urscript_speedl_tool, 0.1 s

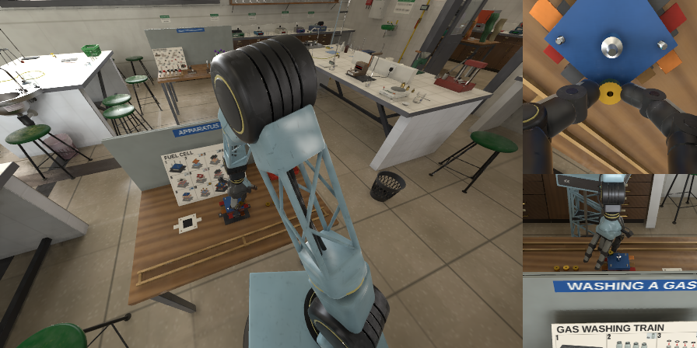R -106 751 509, 0 100 0, 42 0 91, 19, tips 0 -22 175, 30 108 170, 0 20 177, -30 114 166. Camera 1643, 0 73 69, 100 0 0

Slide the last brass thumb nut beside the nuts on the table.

speedl(in_tool([0.003, 0.003, -0.016, 0.00, 0.00, 0.00]), a=5)
rq_move(248)
set_thumb([0.000, 0.000, 0.000])
set_index([0.000, -0.007, 0.012])
set_middle([0.000, 0.000, 0.000])
set_ring([0.000, -0.023, 0.012])
